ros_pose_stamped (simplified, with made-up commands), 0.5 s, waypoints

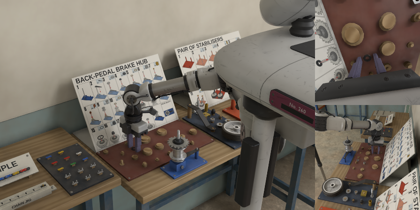R 796 81 12, 0 -1 -100, -98 -18 0, 34. Camera -442 791 948, 74 -49 -47, -55 -84 1
pose: {position: {x: 0.7957, y: 0.0806, z: 0.0121}, orientation: {x: 0.768, y: -0.641, z: 0.003, w: 0.001}}
gripper: {position: 0.0340}

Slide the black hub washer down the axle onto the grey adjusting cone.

pose: {position: {x: 0.7958, y: 0.0805, z: 0.0121}, orientation: {x: 0.768, y: -0.641, z: -0.002, w: 0.002}}
gripper: {position: 0.0170}
